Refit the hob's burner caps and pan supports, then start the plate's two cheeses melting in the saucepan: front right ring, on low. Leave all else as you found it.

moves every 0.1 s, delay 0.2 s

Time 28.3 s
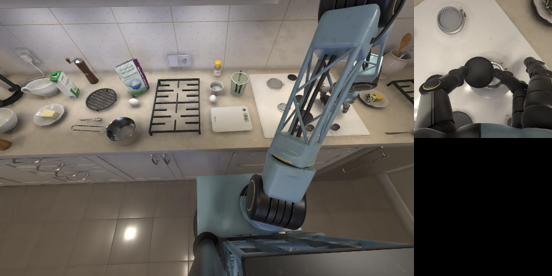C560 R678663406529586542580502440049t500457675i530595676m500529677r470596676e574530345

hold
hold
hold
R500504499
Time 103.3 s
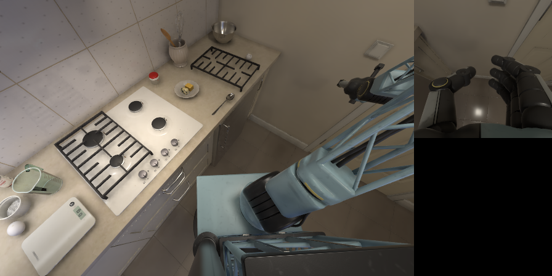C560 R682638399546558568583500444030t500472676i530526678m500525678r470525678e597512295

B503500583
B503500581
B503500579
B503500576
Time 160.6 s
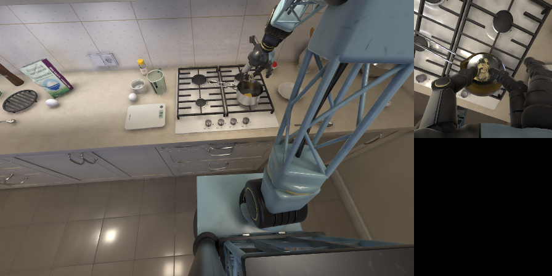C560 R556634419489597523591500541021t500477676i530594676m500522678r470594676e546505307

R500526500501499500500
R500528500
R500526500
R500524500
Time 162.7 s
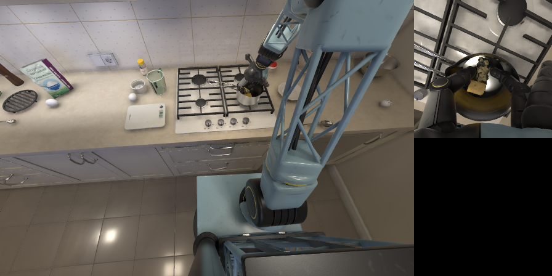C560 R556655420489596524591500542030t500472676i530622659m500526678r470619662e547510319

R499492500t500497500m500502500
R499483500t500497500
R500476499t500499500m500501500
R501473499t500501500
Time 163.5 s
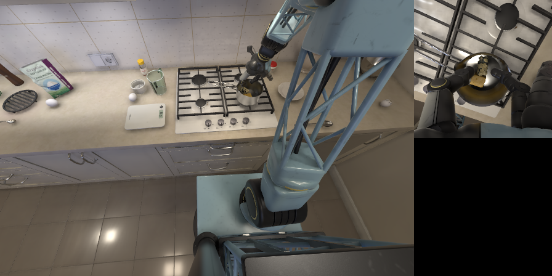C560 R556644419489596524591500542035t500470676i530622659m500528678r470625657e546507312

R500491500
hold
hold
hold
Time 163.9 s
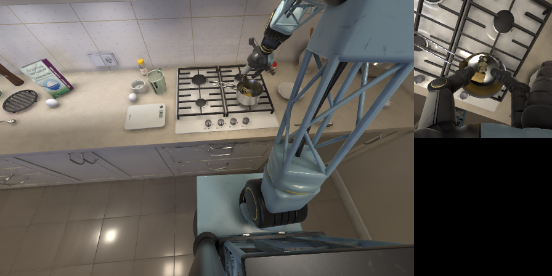C560 R556636419489596524591500542033t500471676i530622659m500527678r470625657e546505308

Rm500501500
Rt500491504i500499501m500509503r500495504
Rt500470506i500491507m500529505r500485511
Rt500450504i500478515m500550503r500475517
Rt500447497i500472516m500551497r500472516
Rt500461494i500477512m500533495r500479511
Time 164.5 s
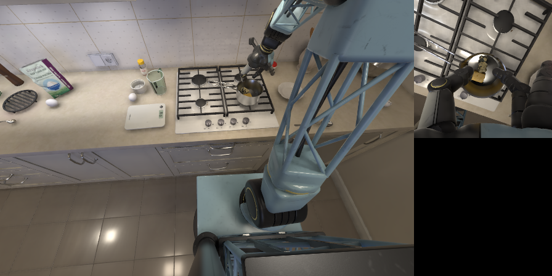C560 R556636419489596524591500542065t500455681i530617664m500544683r470616664e546505308

Rm500519495
Rt500489497
hold
R500500499500501500500t500500499i500498500m500499499r500497500
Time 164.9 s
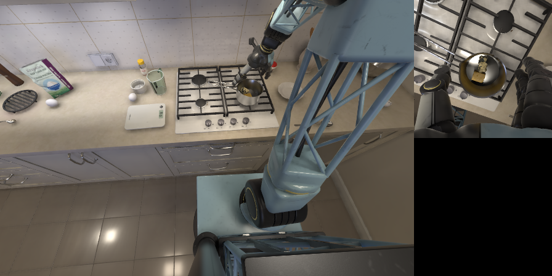C560 R556636419489596524591500542152t500411677i530591678m500588679r470592678e546505308

R500500493499506501500t500505499i500494500m500494500r500494500
R499501485498512502500t500509499i500492500m500491500r500491500
R499501476496519503500t500509499i500490500m500490500r500490500
R499501469495525504500t500510500i500490500m500490500r500490500
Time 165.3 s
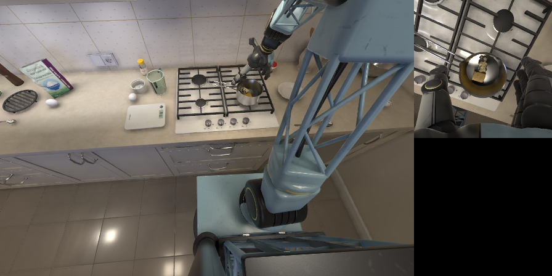C560 R556636418489597524592501539152t500410677i530588678m500587678r470588678e546505307

R498502465495528505500t500509500i500490500m500490500r500490500
R498502464495529505500t500507500i500490500m500489500r500490500
R498502464494530505500t500506500i500490500m500489500r500489500
R498502464493530505500t500506500i500489500m500489500r500489500
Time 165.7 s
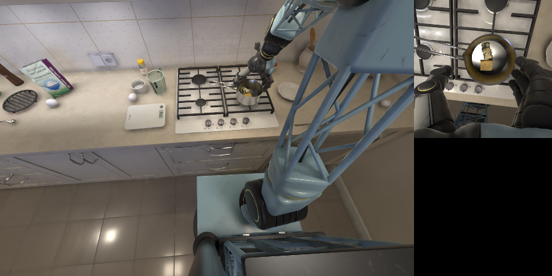C560 R555637407491597521599508507130t500422676i530575679m500575678r470575678e545503299

R499502463494529504500t500507500i500489500m500489500r500488500
R499502463494529504500t500508500i500489500m500489500r500488500
R498502463494530505500t500509499i500489500m500489500r500488500
R498503465494530505500t500509499i500489500m500488500r500489500
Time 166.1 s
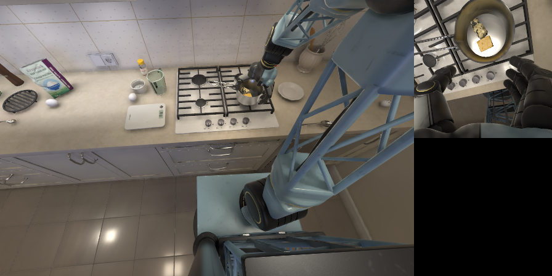C560 R555638391492598517593513464110t500429677i530562678m500561678r470562678e546500288

R498507469494530504500t500510500i500489500m500488500r500489500
R499514476495530504500t500510500i500489500m500488500r500488500
R499524487497530502500t500511500i500488500m500489500r500488500
R500531495499530501500t500510500i500488500m500488500r500488500
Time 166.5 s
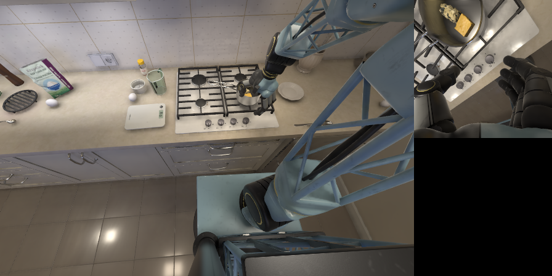C560 R554639377492599513568515428086t500438676i530549678m500548678r470548678e549499278

R499532499500529500500t500510500i500489500m500495500r500495500
R500529500500526500500t500511500i500495500m500494500r500495500
R500522500500519500500t500512500i500496500r500497500
R500515500500513500500t500512500
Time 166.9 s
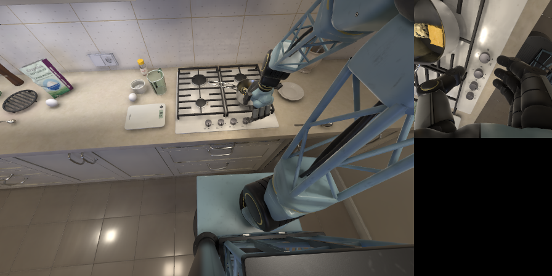C560 R554651373496599514531514406062t500449676i530536679m500535678r470535678e547499283

R500507499t500501500
R500503499500502500500t500503499i500497499m500498499r500497499
Rt500503500i500500499m500500499r500499500
Rt500502500
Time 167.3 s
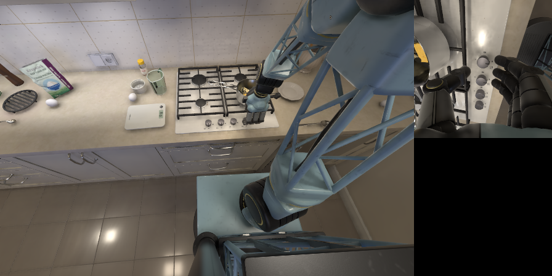C560 R554658373499599514511514402048t500461676i530532679m500532678r470532678e544501290

R500500501t500504499i500499500m500499500r500499500
R500507503t500501500i500501501m500501501r500501500
R499516505
R499519505500499499500t500503500i500499500m500499500r500499500e489506523
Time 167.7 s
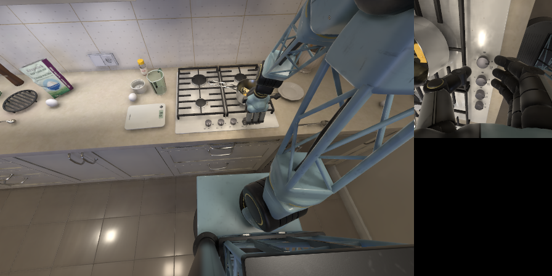C560 R554658374499599514511514402045t500463676i530531678m500531678r470531678e544501292

R499518504t500501500i500500499m500501500r500501500
R499515501i500499500m500499500r500499500
R500515500t500501500i500501500m500501500r500501500
R501514500t500501500
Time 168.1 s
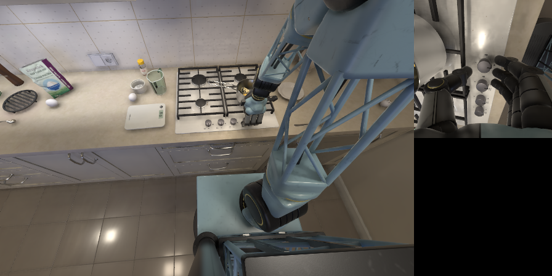C560 R553665375499599514512514402044t500464676i530531678m500531678r470531678e541503299

R500512501
R500508501t500499501
hold
Rt500496501
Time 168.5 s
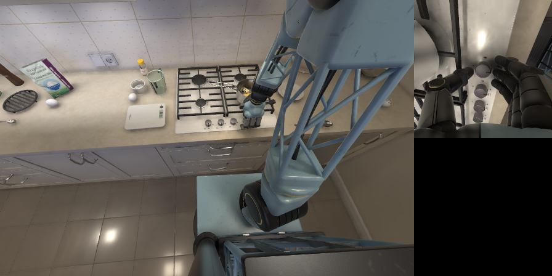C560 R553670375499599514512514402041t500468675i530532678m500532678r470532678e540505304

Rt500496501
Rt500500501i500498500m500498500r500499500
Rt500503501i500495500m500495500r500495500
Rt500504501i500491500m500491500r500492500
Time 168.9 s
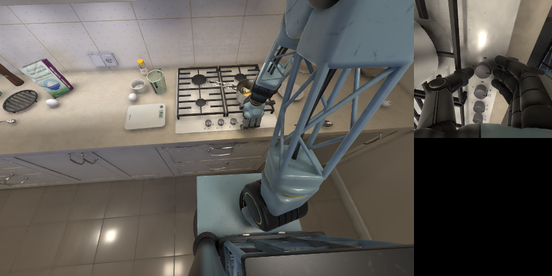C560 R553671375499599515512515402041t500468675i530532678m500532678r470532678e540505304

Rt500504500i500495500m500495500r500495500
Rt500499500i500495500m500500499r500495500
Rt500501500i500499500m500498499r500501500
Rt500505499i500498500m500495499r500498500
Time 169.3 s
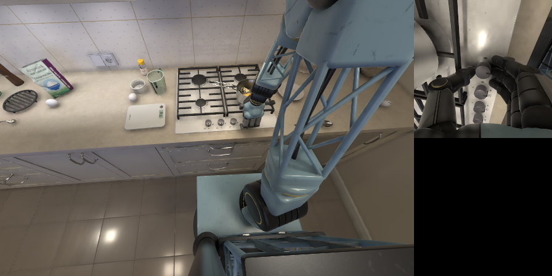C560 R553671376499599515512515402034t500471676i530525678m500529679r470526678e540505305

Rt500509498i500497499m500493499r500497499
Rt500512496i500495498m500491498r500495498
hold
R500501499499499500500i500497499m500490498r500497499
R500501499500491499500
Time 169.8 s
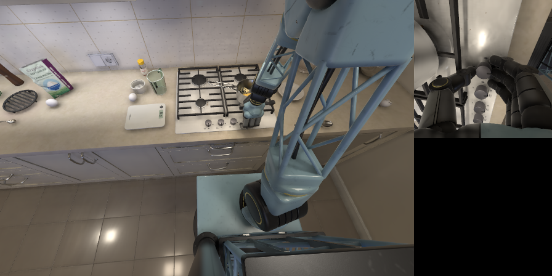C560 R553671376499599515512515402033t500473675i530521677m500529678r470522677e540505305

R500501499500481498500t500510497
R500501499500473496500
R500501499500469495500
R500500499500465495500
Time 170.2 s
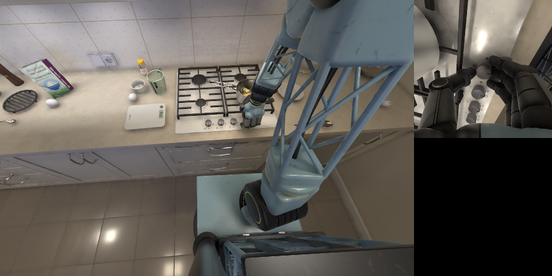C560 R553671376499599514529514405033t500474675i530519676m500529678r470520676e541505305

R500501499500462495500
R500501500500460494500
R500501500501459494500
R501500500501459494500
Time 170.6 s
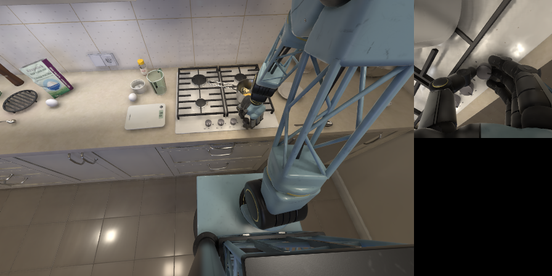C560 R553671376499599514572510431033t500474675i530519676m500530679r470520676e544505305

R501500500500460495500m500487497
R501501500500463495500
R501501501500466495500
R501500501501470496500
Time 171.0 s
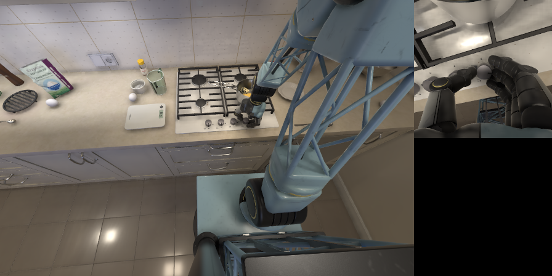C560 R553671376499599514598504481032t500475675i530519676m500530679r470520676e547504305

R501500501501475497500
R501500501500485498500
hold
hold
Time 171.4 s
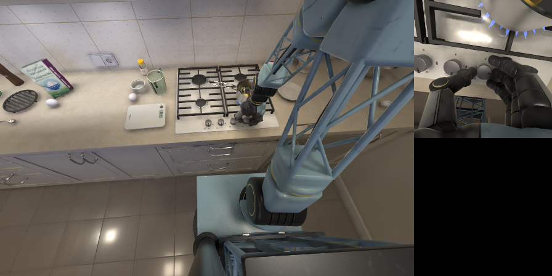C560 R553671375499599514598499520032t500475675i530519676m500530679r470520676e550504304

Rt500506499m500490497
Rt500502499m500497499
Rt500499500m500501500
Ri500501500r500501500
Rt500499500i500502500m500501500r500502500
Rm500501500
Rt500497500i500504500m500503500r500504500
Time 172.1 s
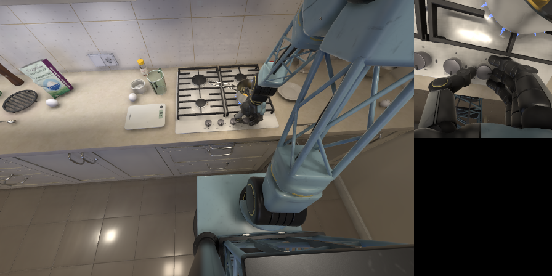C560 R553671375499599514597498522035t500474675i530519676m500532679r470520676e550504305

Rt500492500i500510501m500505499r500509501
Rt500489500i500511501r500511501
Rt500493500i500510501m500501499r500509501
Rt500497501i500506501m500499500r500506501
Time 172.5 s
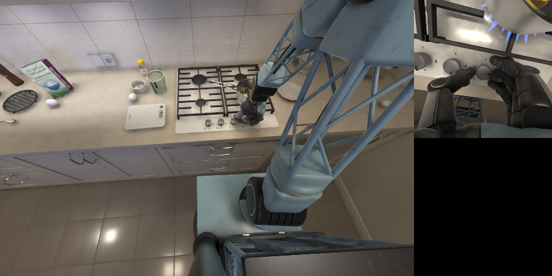C560 R553671376499599514597498522040t500471675i530523676m500534679r470524676e550504305

Rm500498500
R500500500500502500500
R500500500500509501500
R500500500500518503500
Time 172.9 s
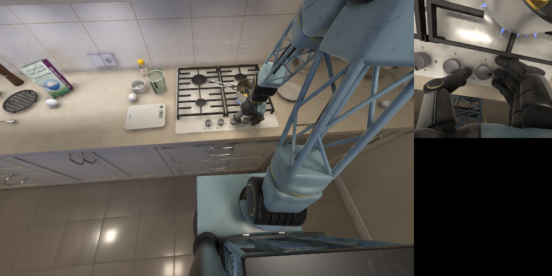C560 R553671376499599514598498522048t500464676i530533678m500535678r470533678e550504305

R500500500500526504500
R500500500500531504500i500501500
R500501500500535505500
R500501500500538505500
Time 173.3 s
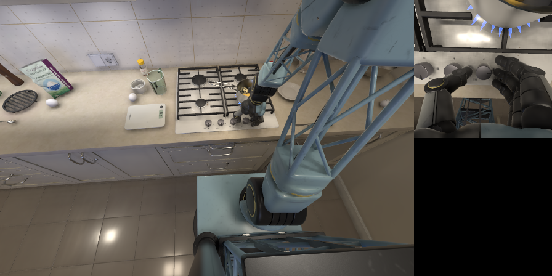C560 R553671376499599514600502494047t500464676i530533678m500534678r470534678e548504305

R500501499500540506500r500500501
R499502499500541506500
R499502500500541506500
R499502500500539506500e494501502
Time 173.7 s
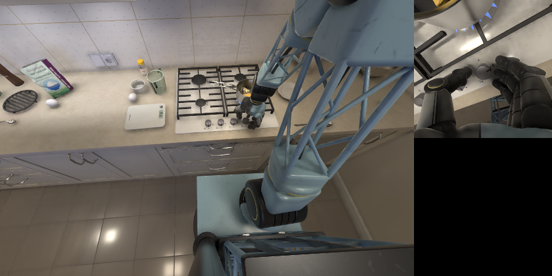C560 R553671376499599514582509443047t500464676i530534678m500534678r470534677e544504305

R499502500500537505500
R500502500500534505500t500499500
R501502501500530504500
R502502502500525503500
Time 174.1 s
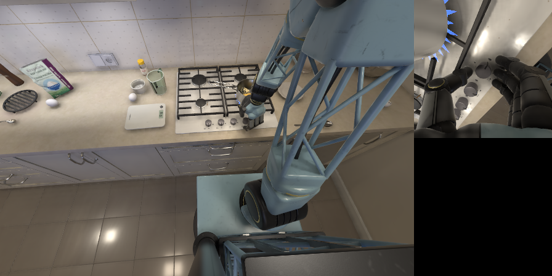C560 R553671375499599514540513409045t500466676i530534678m500534678r470534678e541505305

R502502502499515502500t500495501
hold
Rt500494501
Rt500493501
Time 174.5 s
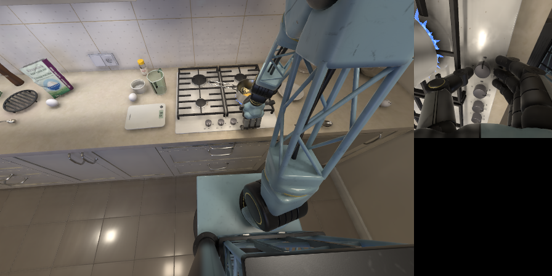C560 R553671375499599515513515402044t500467675i530534678m500534678r470534678e540505305

Rt500498501i500499500m500498500r500498500
Rt500503501i500495500m500494500r500494500
Rt500507501i500492500m500491500r500491500
Rt500503501i500489501m500489500r500489500
R500502501t500499500i500495500m500494499r500494499
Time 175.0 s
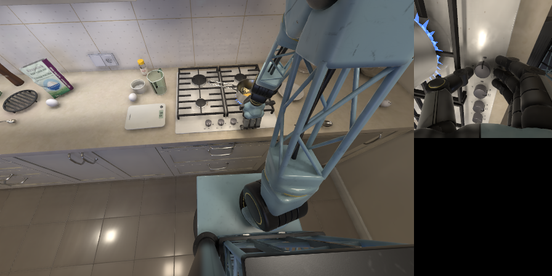C560 R553671375499599515512515402041t500468675i530533678m500532678r470532678e540505305

Ri500495500m500499499r500495499
Rt500503499i500499499m500497499r500499499
Rt500508498i500497499m500495499r500498499
Rt500512497i500496498m500492498r500496499
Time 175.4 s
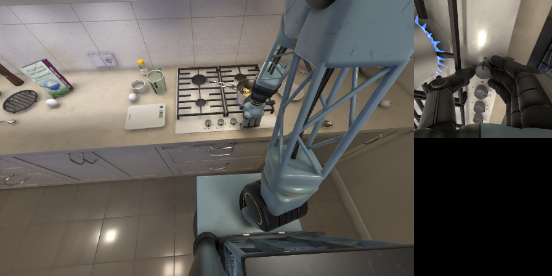C560 R553671376499599514512514402033t500471675i530524678m500527678r470523678e540505305

Rm500491498r500496499
hold
hold
R500501499500498499500m500490497
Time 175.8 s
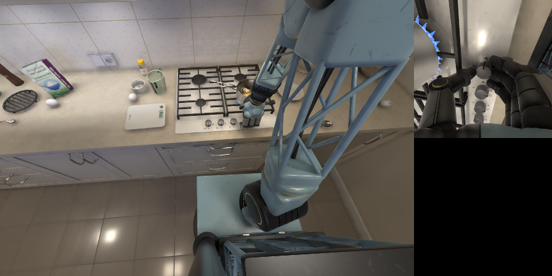C560 R553671376499599514512514402031t500474675i530520676m500528679r470519677e539505305

R500501499500491498500
R500501499500482497500
R500501499500474497500
R500501499500470496500
R500501499500466495500
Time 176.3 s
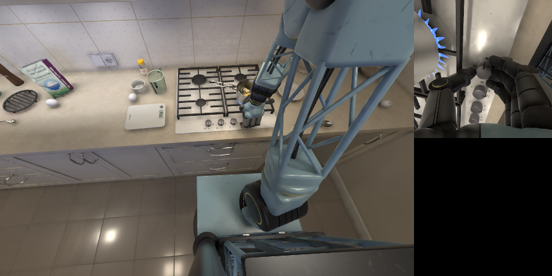C560 R553671376500599514524514404031t500474675i530520676m500528678r470518676e540505305

R500501499500464495500
R501501500500465495500
R501501500500467495500
R500500500500471496500
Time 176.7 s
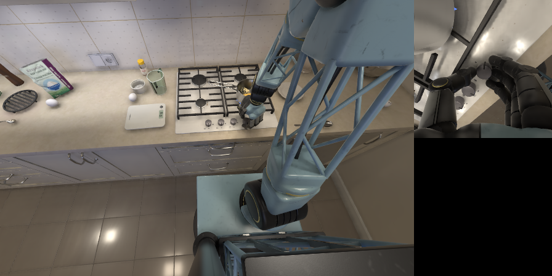C560 R553671376499599514569511428031t500474675i530520676m500528678r470518676e544505305

R501500500501477497500
R502500500501486498500
hold
hold
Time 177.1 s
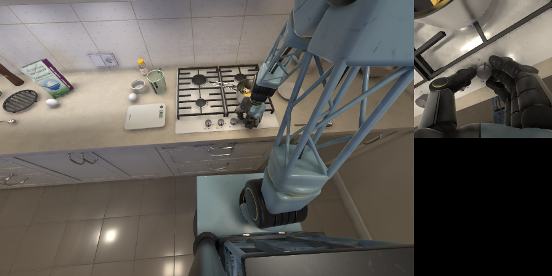C560 R553671376499599514590507456031t500475675i530520676m500528679r470518676e546504305

R501501500500490499500i500499500m500488497r500499500
R501501500500480497500
R501500500500472496500
R501500500500469495500
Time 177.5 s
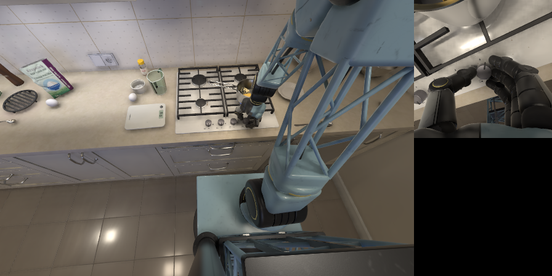C560 R553671376499599514593506465030t500475675i530520676m500528679r470518676e546504305

R501501501500470496500
R501501501500474496500
R501501501501484498500
R501501501501494499500
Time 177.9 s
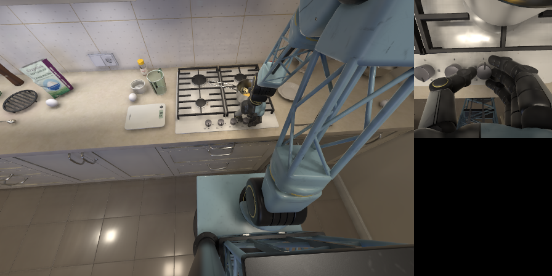C560 R553671375499599514600500505030t500475675i530519676m500528679r470518676e549504305

hold
hold
Rt500506499m500491498
Rt500502499m500497499
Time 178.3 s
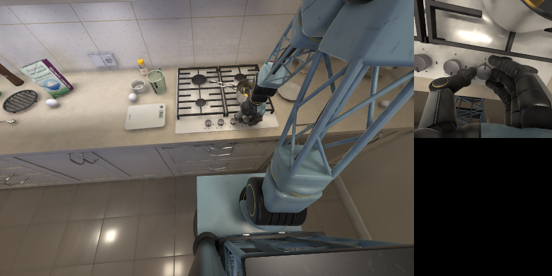C560 R553671376499599514598498519030t500475675i530519676m500528679r470518676e550504305

Rt500499500m500501500
Ri500501500r500501500
Rt500499500i500502500m500501500r500502500
R500500500m500501500
Rt500498500i500504500m500503500r500504500
Rt500493500i500509501m500506500r500510501
Rt500489500i500511501r500513501
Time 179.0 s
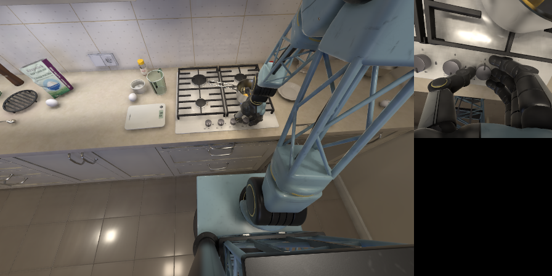C560 R553671376499599514598498519034t500472675i530520676m500529679r470519676e550504305

Rt500492500i500510501m500503499r500511501
Rt500496501i500506501r500507501
hold
R500498500i500502501
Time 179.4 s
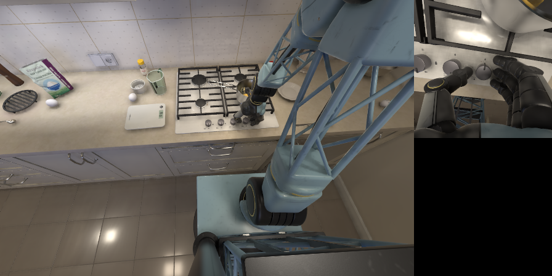C560 R553671376499599514598498519047t500464675i530530677m500535679r470530677e550504305

R500491500
R500481500r500501500
R500473500
R500469499
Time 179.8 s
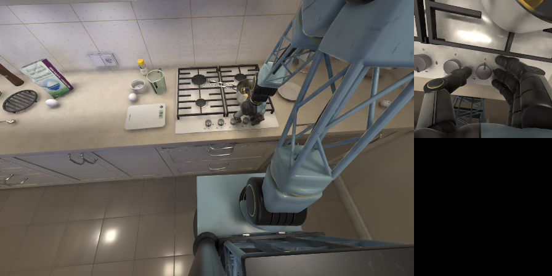C560 R553670375499599514598498519048t500463676i530534678m500535678r470533678e549504303

R500467497501499500500
R500465494503499501500
R500462489506498502500
R500460485508497503500
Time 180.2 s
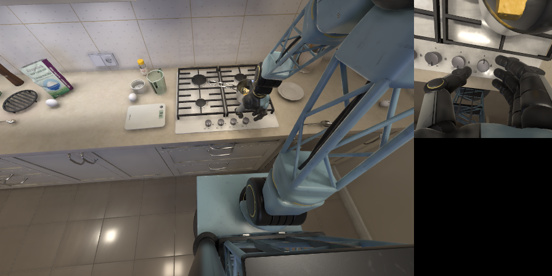C560 R553656375499599516598498519048t500463676i530534678m500535678r470534678e549500285

R501460483509497503500
R500462484509497503500
R500469488507497502500e496503448
R500477491505498501500
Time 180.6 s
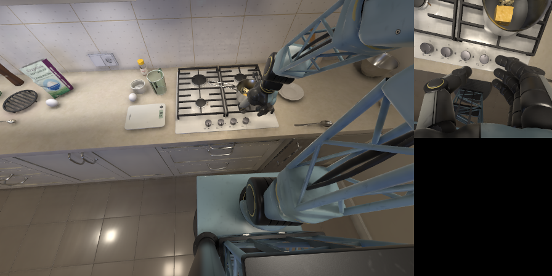C560 R553642370495597526597499522048t500463676i530534678m500535678r470534678e550498266

R500487495502499501500
hold
hold
R500500501500500500500
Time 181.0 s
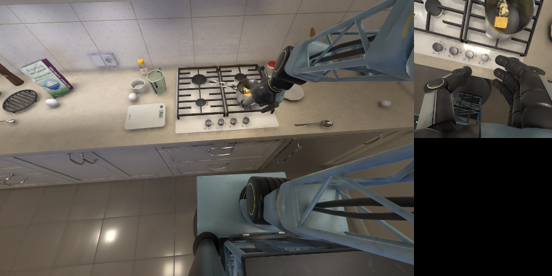C560 R553631366492594533597499525048t500463676i530534678m500535678r470534678e549499249

hold
hold
hold
hold
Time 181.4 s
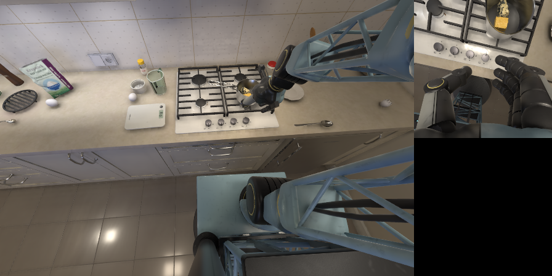C560 R553631366491594533597500525048t500463676i530534678m500535678r470534678e549499248

hold
hold
hold
hold
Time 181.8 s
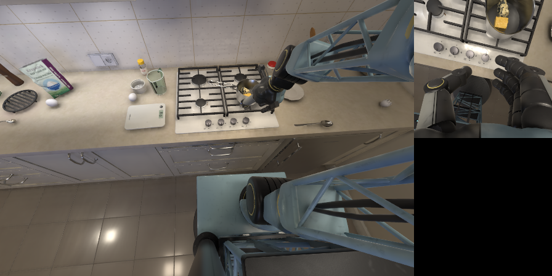C560 R553631366492594533597500525048t500463676i530534678m500535678r470534678e549499248

hold
hold
hold
hold
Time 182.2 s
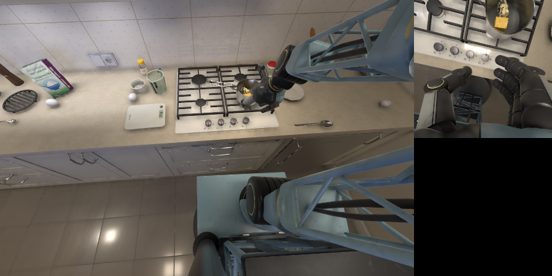C560 R553631366492594533597500525048t500463676i530534678m500535678r470534678e549499248

done
